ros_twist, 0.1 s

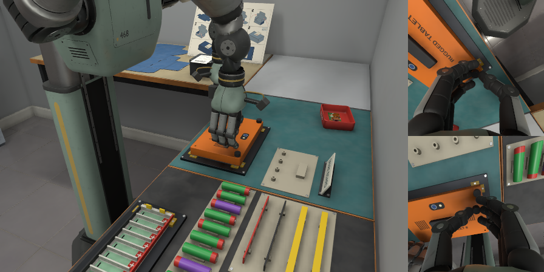R 448 -93 73, 1 -2 -100, -14 -99 2, 11, tips 0 -14 143, 23 9 145, 0 15 148, -23 9 145. L 354 96 61, 2 -1 -100, -74 67 -2, 11, tips 0 13 144, 23 -4 145, 0 -15 147, -23 -7 145. Base. Camera 669 -722 467, -36 79 -50, 91 41 -1

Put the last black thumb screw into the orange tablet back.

right_twist: {linear: {x: -0.136, y: -0.011, z: -0.003}, angular: {x: 0.01, y: -0.03, z: 2.14}}
right_gripper: {position: 0.000}
right_thumb: {thumb_x: 0.000, thumb_y: 0.000, thumb_z: 0.000}
right_index: {index_x: 0.000, index_y: 0.000, index_z: 0.000}
right_middle: {middle_x: 0.000, middle_y: 0.000, middle_z: 0.000}
right_ring: {ring_x: 0.000, ring_y: 0.000, ring_z: 0.000}
left_twist: {linear: {x: 0.000, y: 0.000, z: 0.000}, angular: {x: 0.00, y: 0.00, z: 0.00}}
left_gripper: {position: 0.000}
left_thumb: {thumb_x: 0.000, thumb_y: 0.000, thumb_z: 0.000}
left_index: {index_x: 0.000, index_y: 0.000, index_z: 0.000}
left_middle: {middle_x: 0.000, middle_y: 0.000, middle_z: 0.000}
left_ring: {ring_x: 0.000, ring_y: 0.000, ring_z: 0.000}
cmd_vel: {linear: {x: 0.000, y: 0.000}, angular: {z: 0.00}}
